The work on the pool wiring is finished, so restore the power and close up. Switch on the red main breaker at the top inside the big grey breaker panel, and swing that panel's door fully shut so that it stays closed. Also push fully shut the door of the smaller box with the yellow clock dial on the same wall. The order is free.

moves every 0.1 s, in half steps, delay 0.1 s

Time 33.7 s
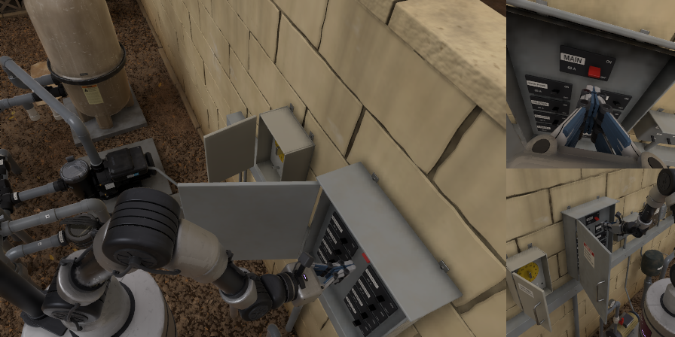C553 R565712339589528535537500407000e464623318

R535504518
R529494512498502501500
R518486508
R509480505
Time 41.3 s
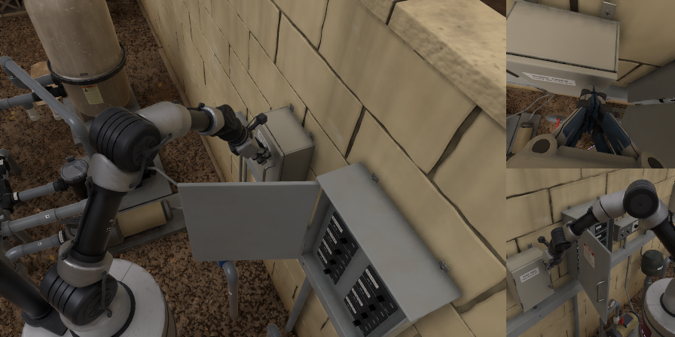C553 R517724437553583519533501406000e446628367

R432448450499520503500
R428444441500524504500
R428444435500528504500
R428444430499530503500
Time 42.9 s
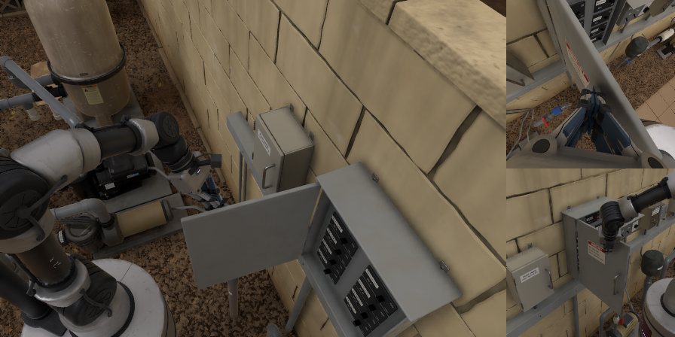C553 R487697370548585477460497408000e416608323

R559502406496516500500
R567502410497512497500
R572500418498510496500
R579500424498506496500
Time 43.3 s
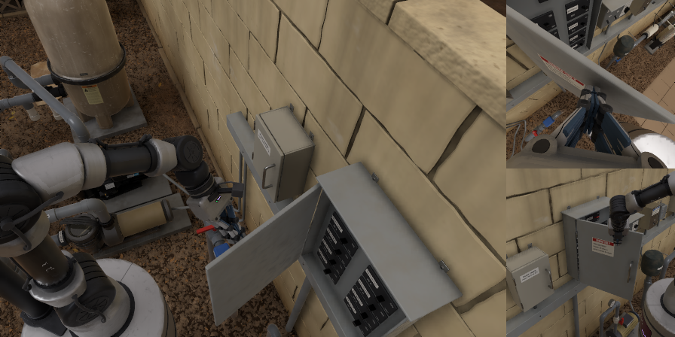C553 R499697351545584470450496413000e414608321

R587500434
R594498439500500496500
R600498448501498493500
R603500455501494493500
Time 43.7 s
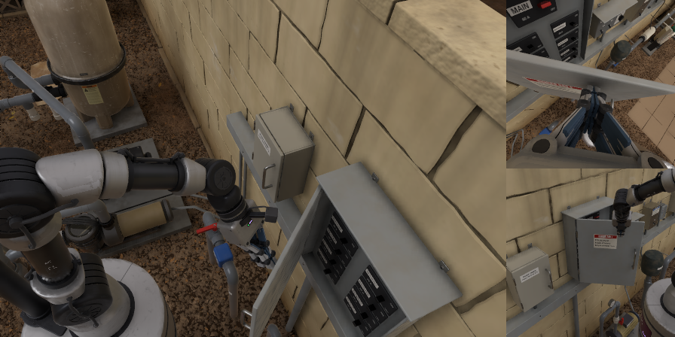C553 R517697337546583469448497415000e420608324

R605500467500492494500
R609500476500490494500
R612500488500490494500
R611500497501488493500
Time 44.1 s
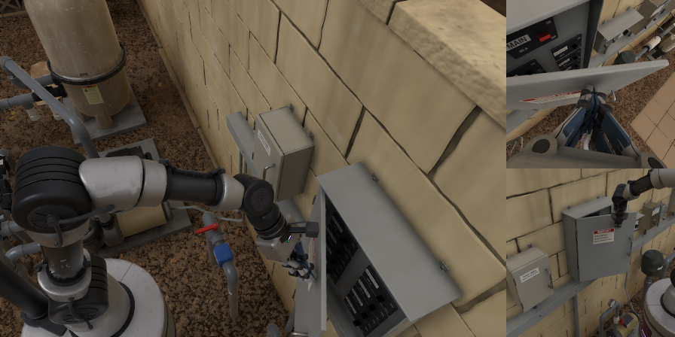C553 R539697331550582473453500412000e433610327

R604500505501488491500
R595500510501490491500
R573502513500492494500
R553500513500494496500
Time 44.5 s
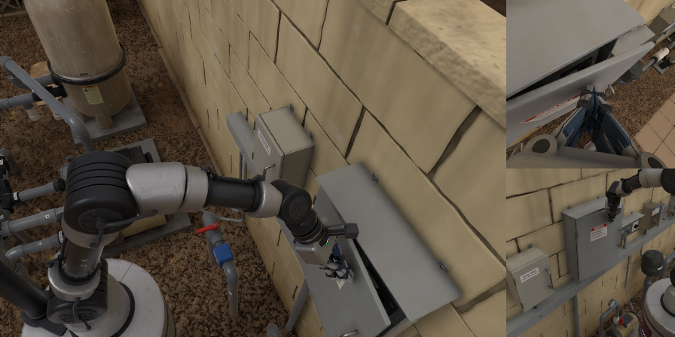C553 R559697332556580477459502409000e448615329

R537500511500494496500
R525500509
R516500506
hold
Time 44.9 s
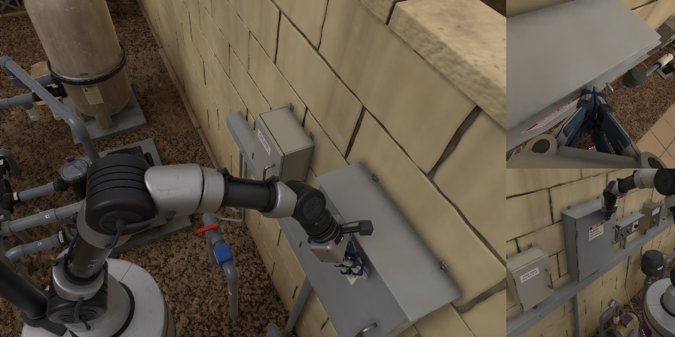C553 R566698333557579478462503408000e454618330

hold
R495500498500498500540
R481498491500498500540
R460498482501498502540
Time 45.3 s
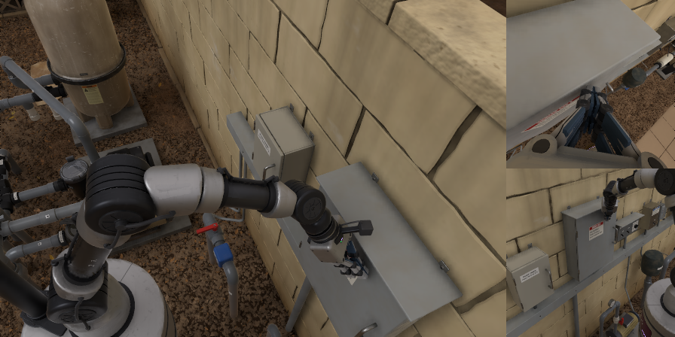C553 R565697333557579479462503408002e454618330

R442498474499500503540
R433498469500500504540
R433498469500500504540
R433498469500500504540
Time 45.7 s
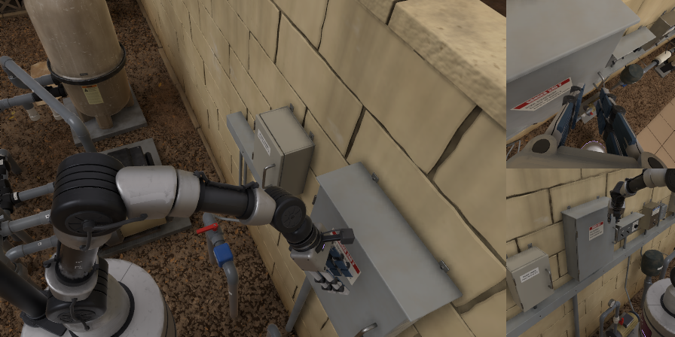C553 R553697327556580479462502407036e445614327

R431500468500500504540
R429500471500502504540
R433502474500502504540
R449504480499500503540
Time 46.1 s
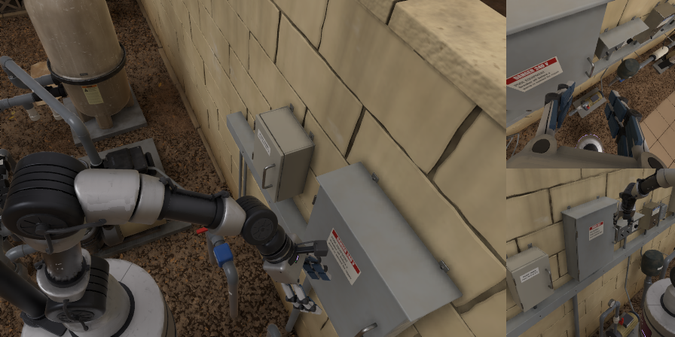C553 R539697321554581478462501408071e432610324

R466504486499500503540
R484502492499500503536
R495500498
R500500500
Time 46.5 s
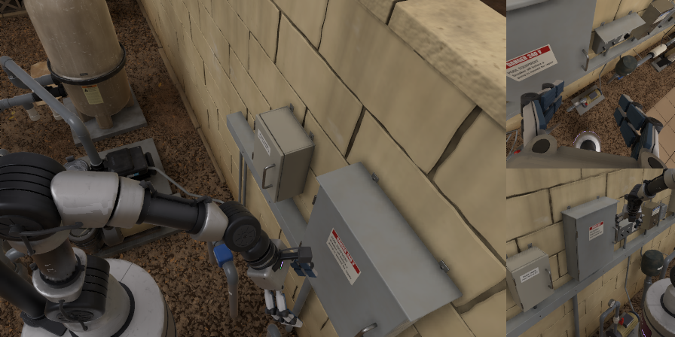C553 R532697318553582478462500407106e425608323

hold
hold
hold
hold
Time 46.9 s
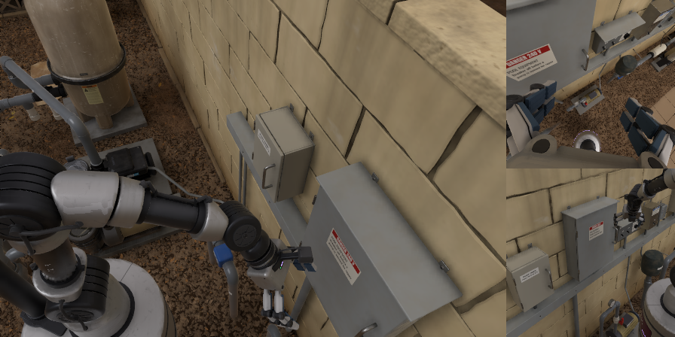C553 R532697318553582478462500407120e425608323

hold
hold
hold
hold
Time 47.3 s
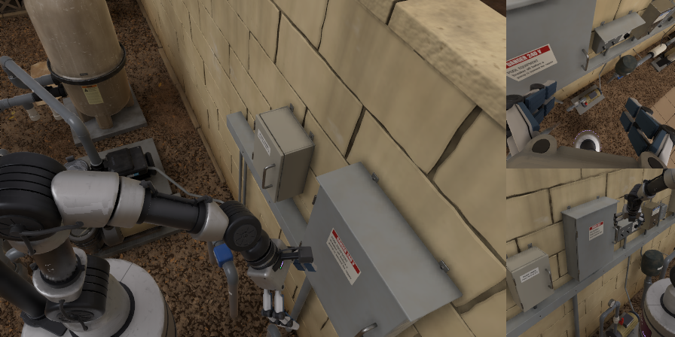C553 R532697318553582478462500407120e425608323

hold
hold
hold
hold
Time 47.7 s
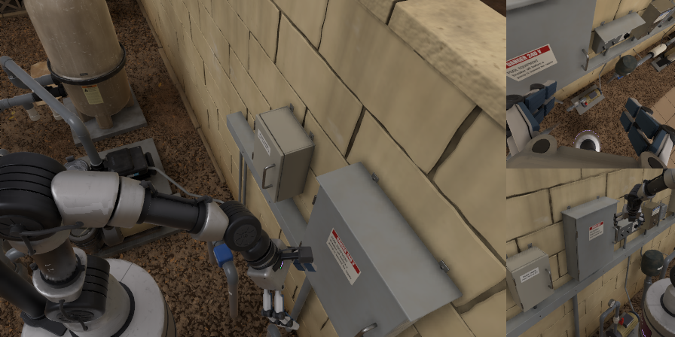C553 R532697318553582478462500407120e425608323

done
